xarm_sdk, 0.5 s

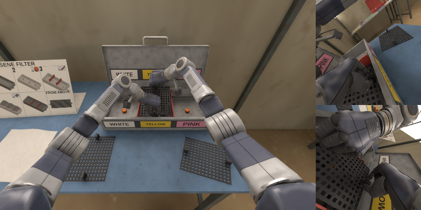R 751 9 129, 56 7 -83, -5 100 4, 0, tips 15 38 123, 16 59 124, 7 45 62, -10 43 56, -22 42 51. L 588 12 68, -2 -15 -99, -2 99 -15, 0, tips 16 -36 124, 16 -56 125, 6 -45 63, -10 -43 56, -22 -42 51. Base. Head 0 45. Camera 117 0 617, 70 0 -71, 0 -100 0
right.set_servo_cartesian([750.7, 8.7, 129.2, 176.9, 34.1, -178.8])
right.set_gripper_position(0)
right.move_thumb(15.4, 37.8, 123.0)
right.move_index(15.9, 58.6, 124.0)
right.move_middle(6.6, 45.0, 62.4)
right.move_ring(-9.9, 42.6, 56.1)
right.move_little(-21.7, 42.0, 51.0)
left.set_servo_cartesian([587.7, 11.6, 68.2, -171.1, -1.5, -179.2])
left.set_gripper_position(0)
left.move_thumb(15.6, -35.7, 123.9)
left.move_index(16.0, -56.5, 124.9)
left.move_middle(6.4, -44.8, 63.0)
left.move_ring(-10.1, -43.4, 55.8)
left.move_little(-21.9, -41.6, 50.6)
base.move(0.0, 0.0, 0.0)
head.move(-0.1, 45.1)

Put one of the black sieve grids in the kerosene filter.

right.set_servo_cartesian([745.5, 8.4, 129.1, 176.9, 34.0, -178.7])
right.move_thumb(18.2, 59.8, 113.3)
right.move_index(20.9, 34.9, 113.0)
right.move_middle(6.6, 45.0, 62.3)
right.move_ring(-10.0, 42.8, 55.8)
right.move_little(-21.1, 41.1, 51.6)
left.set_servo_cartesian([576.9, 10.2, 88.0, -170.7, -2.9, -179.2])
left.move_thumb(19.1, -60.9, 113.7)
left.move_index(21.8, -29.9, 111.2)
left.move_middle(6.3, -44.8, 62.9)
left.move_ring(-10.2, -43.7, 55.6)
left.move_little(-21.5, -41.6, 50.6)
base.move(0.0, 0.1, 0.0)
